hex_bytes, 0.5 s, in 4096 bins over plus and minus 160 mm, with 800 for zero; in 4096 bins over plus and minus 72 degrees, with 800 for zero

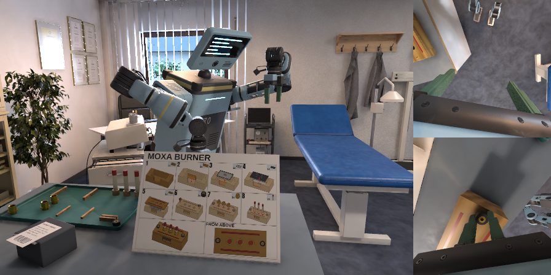R -37 411 1136, 0 100 0, -57 0 82, 24. L 313 138 1443, 0 100 0, 62 0 79, 110. Base. Camera 512, 0 21 98, 100 1 0

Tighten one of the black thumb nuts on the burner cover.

8007FF7F77FE80244FA4A800800800800800800000800800800
